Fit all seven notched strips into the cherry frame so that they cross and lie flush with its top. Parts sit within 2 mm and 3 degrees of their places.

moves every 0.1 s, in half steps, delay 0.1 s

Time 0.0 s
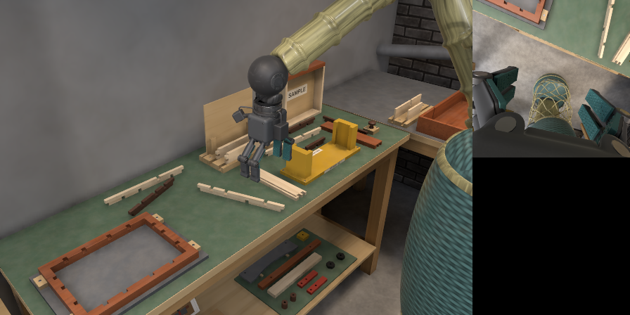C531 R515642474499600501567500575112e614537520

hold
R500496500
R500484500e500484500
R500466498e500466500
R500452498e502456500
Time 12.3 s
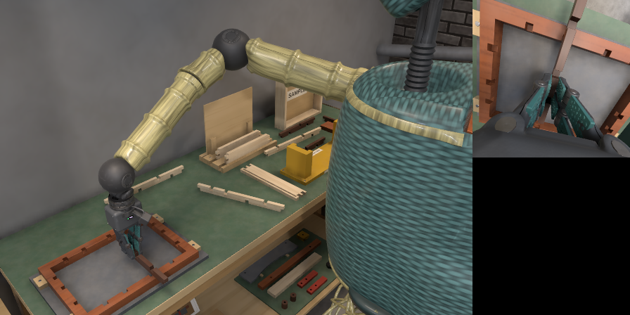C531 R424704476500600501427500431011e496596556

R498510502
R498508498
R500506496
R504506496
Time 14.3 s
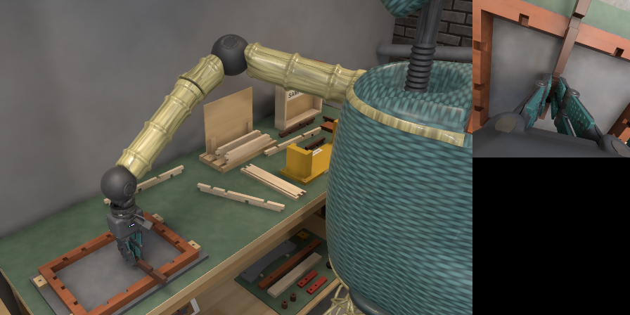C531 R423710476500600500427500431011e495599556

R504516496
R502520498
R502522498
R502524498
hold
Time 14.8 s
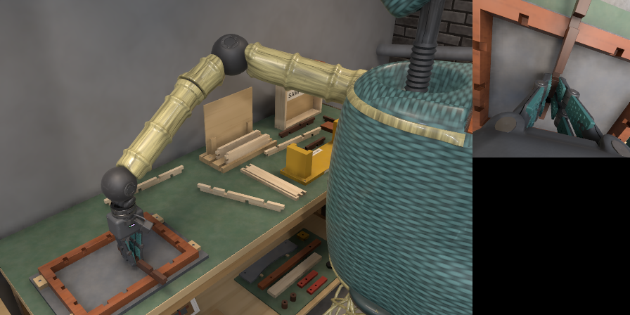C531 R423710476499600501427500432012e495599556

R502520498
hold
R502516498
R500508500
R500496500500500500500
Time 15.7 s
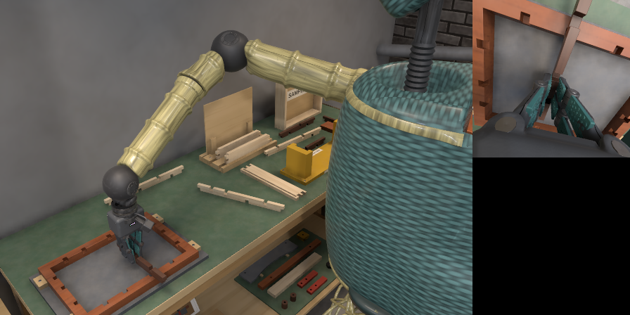C531 R423707476495600505427499432011e495596555

R474484526512500510500
R468492536510500508500
R466498536e502502506
R470502532e502512512
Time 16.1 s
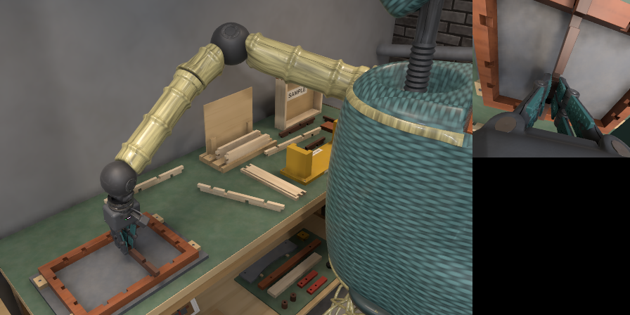C531 R417704483488599513427500431011e495590552

R476504526e500510506
R486502516e500506504
R494500506
hold
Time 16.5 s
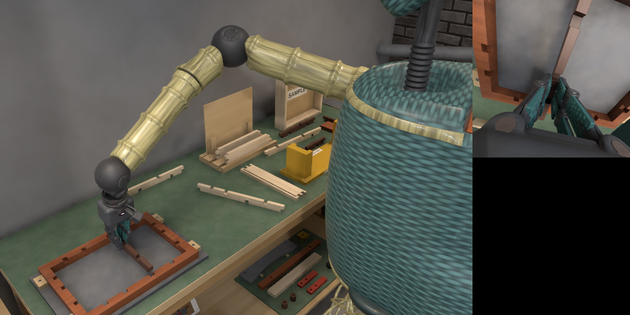C531 R413705487488599512427500432011e495592554

hold
hold
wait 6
R500506502
R498512502
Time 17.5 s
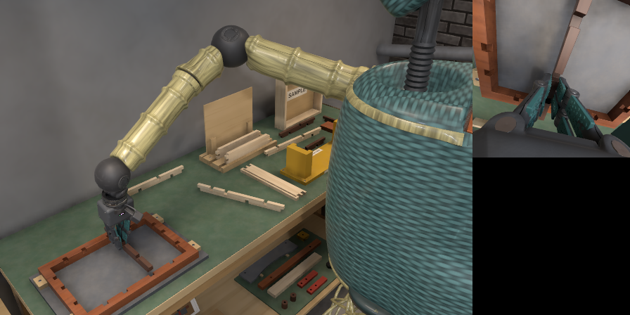C531 R413705487488598513427500432011e495593554

R498512498498500500500
R500508494
R504504496
R506504498
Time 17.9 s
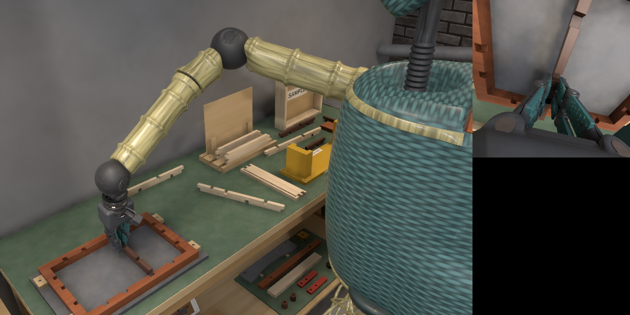C531 R412707487488599512427499432011e495594554

R504506502
R502510504
R500512504
R496510500
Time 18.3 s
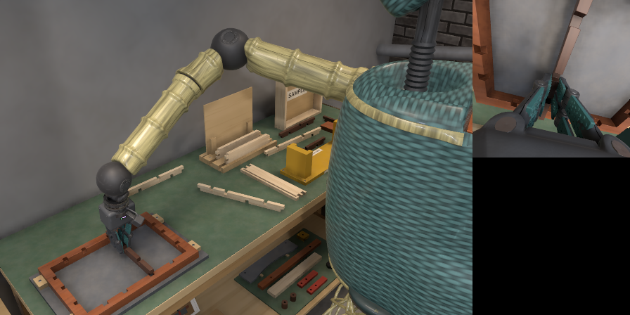C531 R413709488488599511427499432012e495595554

R494506498
R496504496
R502502496
R504504498500498500500
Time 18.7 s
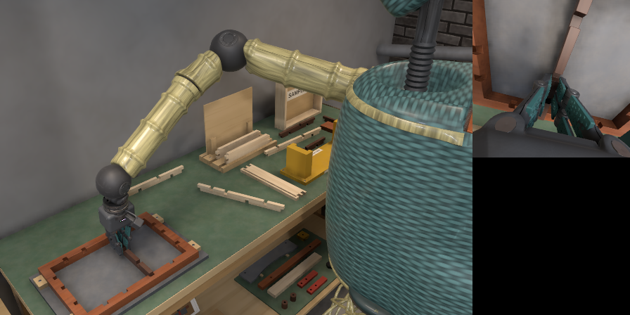C531 R412710487488599512427500432012e494595553

R504504502
R502504504e502506506
R500504504
R496502502
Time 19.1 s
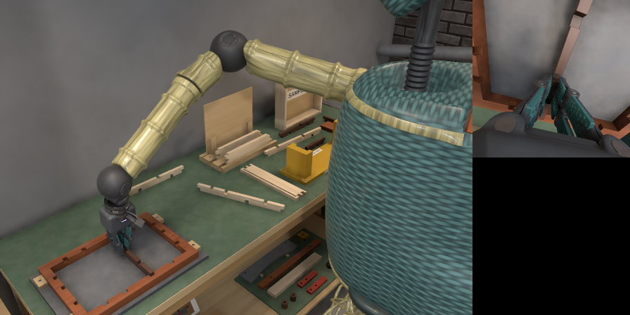C531 R413711487488599512427499431012e494596554

R496502500
R498504498
R500506498
R500508500
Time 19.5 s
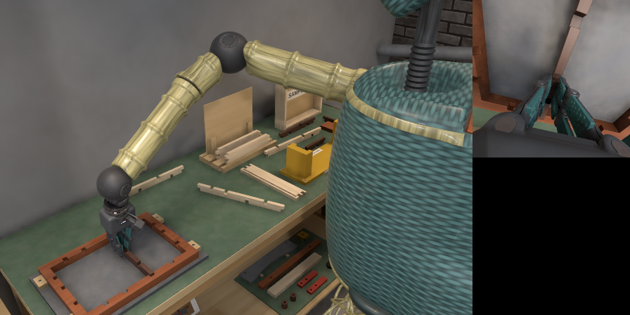C531 R413712487488599512427500431011e494597553

R500508500
R500508500
hold
hold
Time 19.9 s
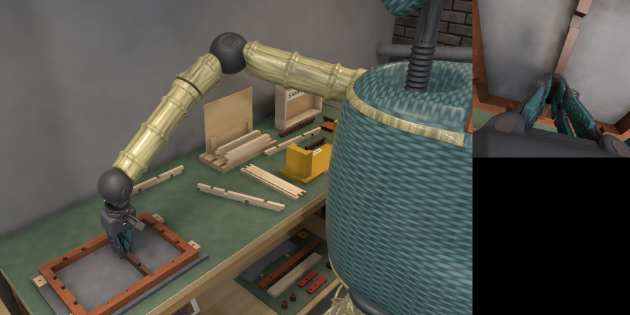C531 R413713487488598513427500431011e494597553

R500504500498500498510
R500502500
hold
hold
hold
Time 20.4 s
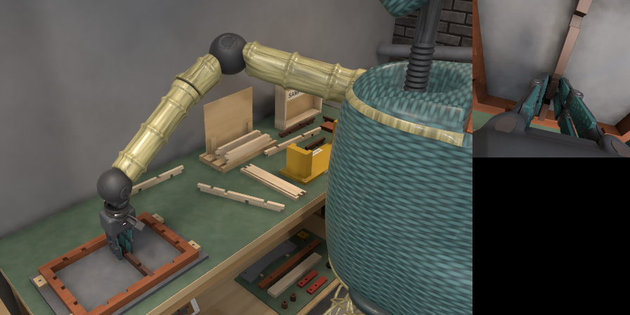C531 R413713487488599512427500431022e494597553

hold
hold
R500480500
R504458504500500500510e510478512
R522446518500498500500e524464532
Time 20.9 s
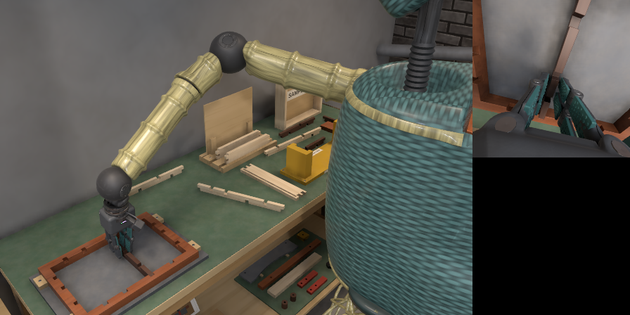C531 R413710487488599512427500431022e494596553

R546450536498494498500e536460552
R566466552496492496500e548462570
R580484564496490496500e554470578
R586494568496490496500e560478582
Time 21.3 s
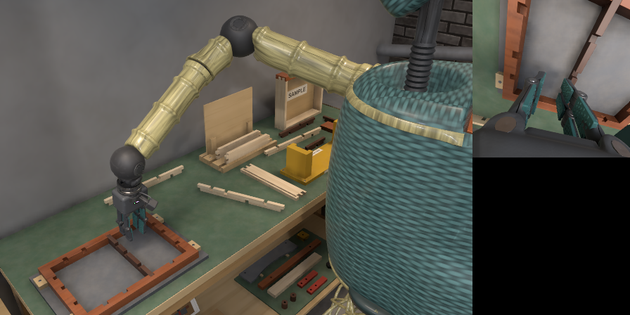C531 R423701496489599510430499428032e501588564

R586494568496490494500e562480578
R586494566498490494500e564482574
R584494566498490494500e568486574
R584494566496490494500e572488572
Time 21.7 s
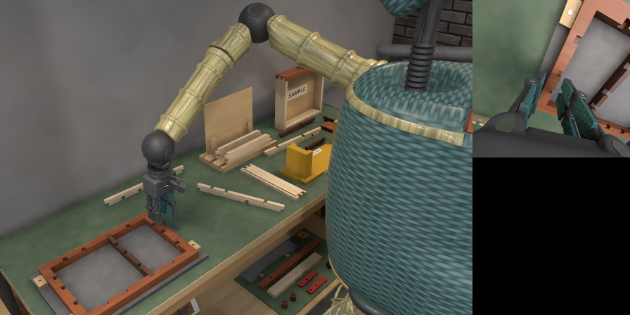C531 R442700510491599507436499423032e515583581

R586494568496490494500e576486570
R586494568498490494500e578488566
R586494568498490494500e582492564
R586494566498490494500e586494562
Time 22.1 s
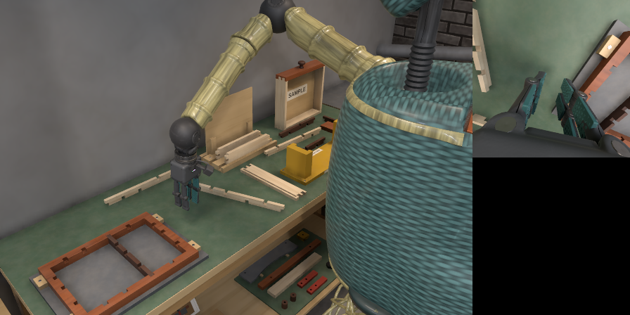C531 R460699525493600504442500418032e531580596

R586492566498490494500e590492558
R586494566498488494500e594496556
R584494566498488494500e598500554
R580494564498490494500e594502546
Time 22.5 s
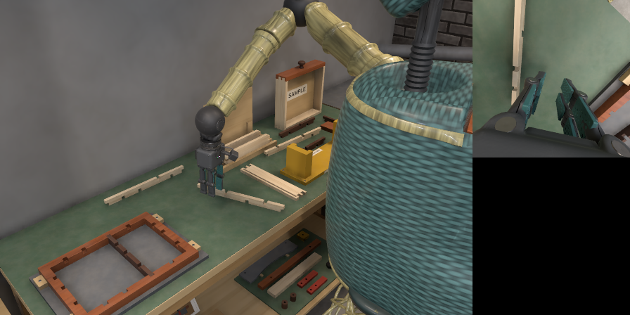C531 R478697539496600502449500414032e551579609

R574496558498492494500e590502540
R560504546498494496500e572506530
R544514536500494496500e550510522
R528522522
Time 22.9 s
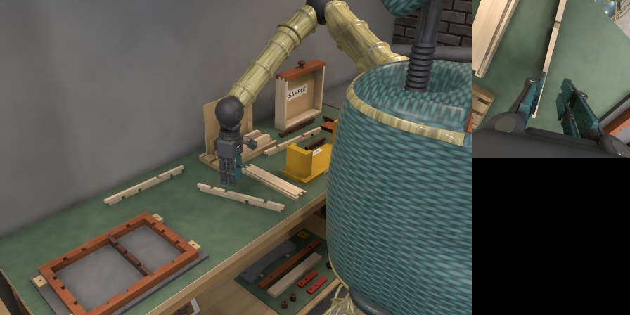C531 R493697551498600500454499411032e570580618

R514526510
R504524502
R500520500
R500512500
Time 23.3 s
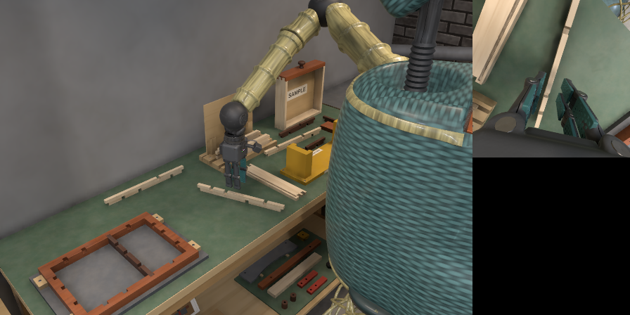C531 R495702553500600500455500411032e573582620

hold
hold
hold
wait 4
R498516498
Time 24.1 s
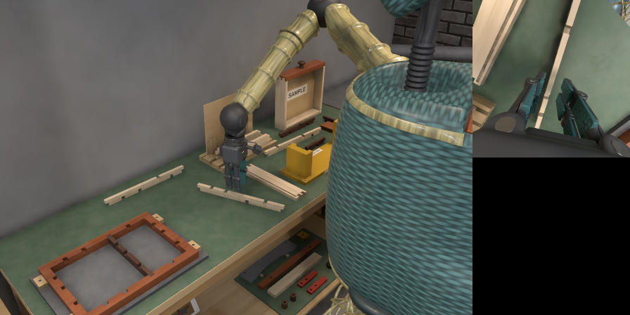C531 R495703553500600500455500411032e572583620

R498534498500498500500e484526502
R498546500
R500546500
R502534498
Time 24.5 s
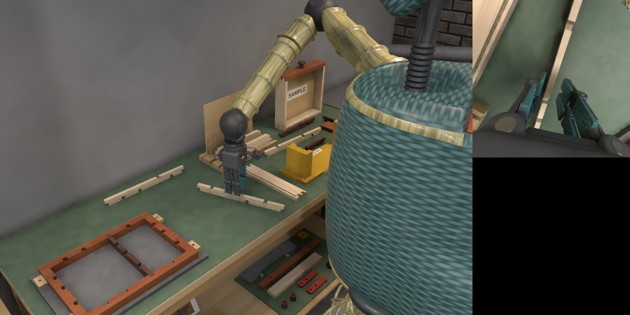C531 R495710553500600500456500410032e569587620

R500522498
hold
R500504500
hold
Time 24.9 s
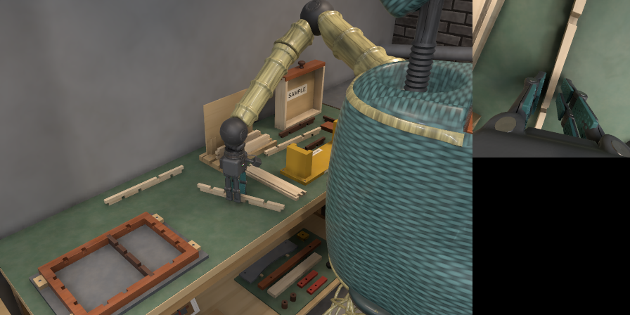C531 R495715553500600500456500410032e567589620

R500500500500500500468
hold
hold
hold
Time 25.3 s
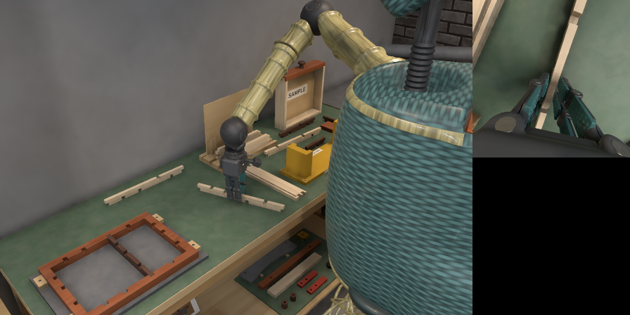C531 R495715553500600500456500410011e567589620

hold
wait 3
R500480498
R494460492500498500500e510482498
R476450470500490500500e486476488
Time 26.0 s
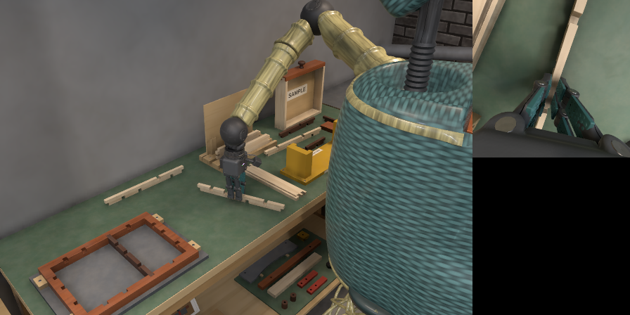C531 R495714553500600500456500410011e567588620

R456454444500480500500e448478472
R440466426500472498500e420480460
R432478416500468500500e408488452
R432482414498468500500e410494450
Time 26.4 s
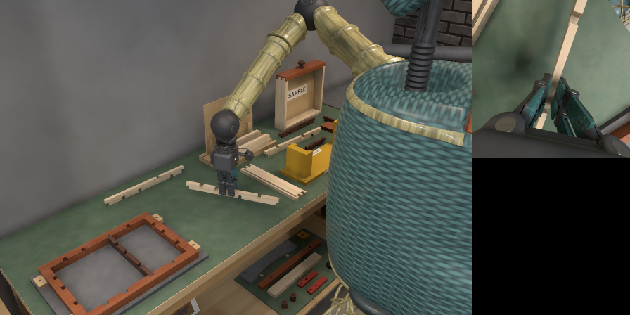C531 R487705543500600500468501405011e558584615

R432482416498468500500e414498448
R432484416498468502500e416500444
R432486414500466502500e418502442
R432488414500466502500e422508442
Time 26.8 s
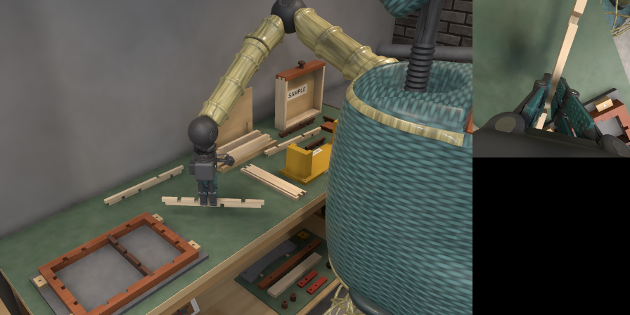C531 R472701524501600500492500400011e539583603

R432488416498468502500e426512440
R430488416498468500500e428512438
R430488414500468500500e430516436
R432488414500468502500e434514432
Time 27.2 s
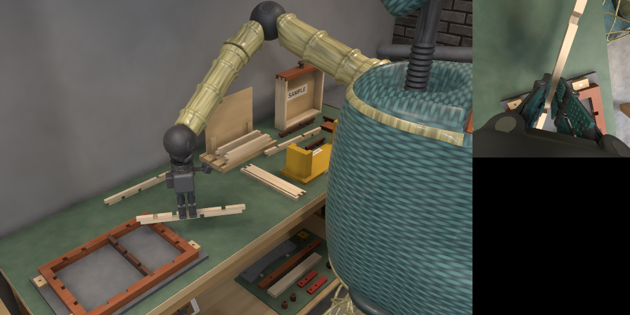C531 R457698506501600500517500401011e522585589

R434488414498468502500e438514430
R432486414498468502500e442518432
R432488416500468502500e444522430
R430488416500468502500e446520426
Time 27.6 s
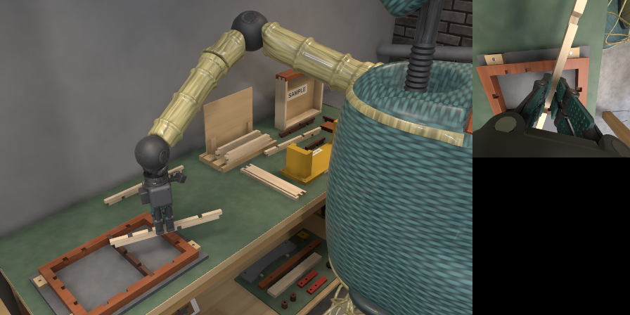C531 R443696487501600500540500408011e508588574

R432488414498468502500e450520424
R436490420500468502500e454524426
R444500428500472502500e460528432
R460522452500482502500
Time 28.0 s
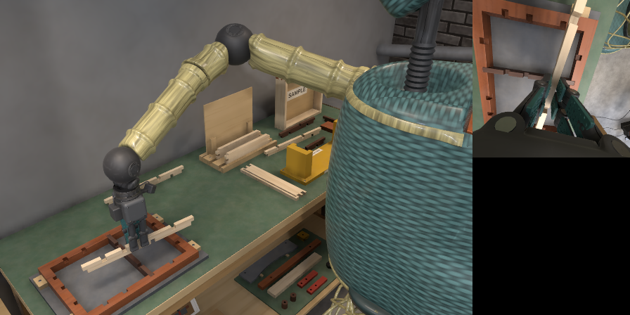C531 R428693469501600500561500421011e497594557

R478540474500490502500
R492542492
R500534500
R502526502
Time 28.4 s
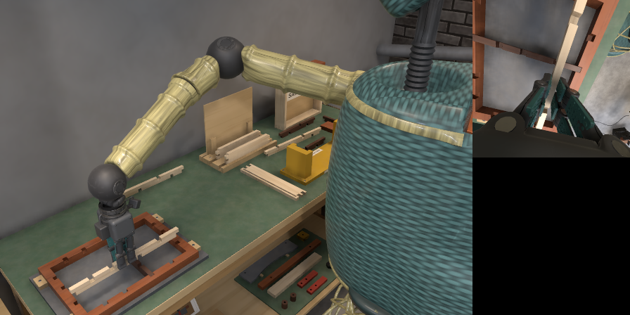C531 R422700462500600500568500427011e492599549

R502520500e498518502
R500512500
hold
hold
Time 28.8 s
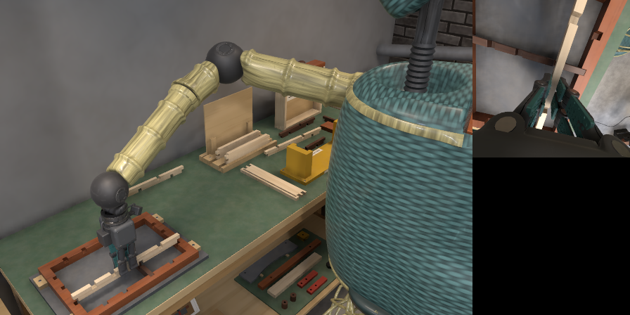C531 R422705462500600500568500427011e491603549

hold
hold
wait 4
R500500502
hold
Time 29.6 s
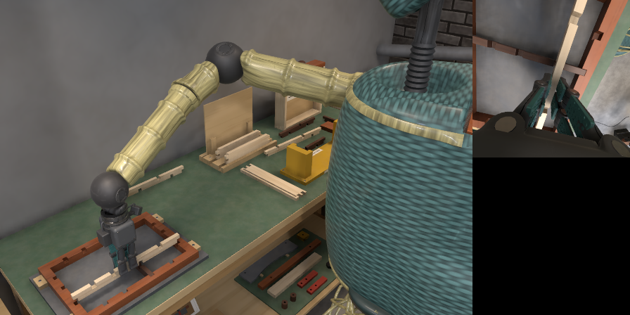C531 R422705462500600500568500427011e491603549

hold
hold
R502504500
R502508502
R498508504
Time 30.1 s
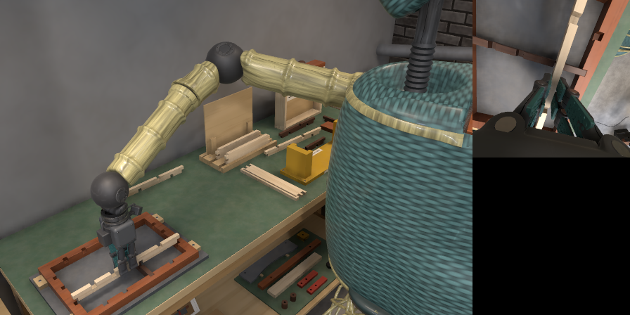C531 R422705462500600500568500427011e491603549

R496504502
R498504498
R500504494
R502506496
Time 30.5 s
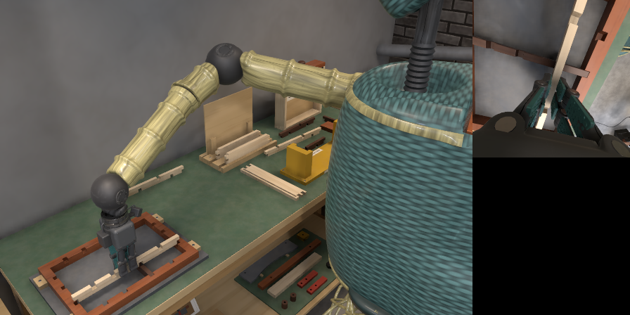C531 R422707463500600500568500427011e491604549

R504506498
R504510502502498500500
R502512504
R500508504
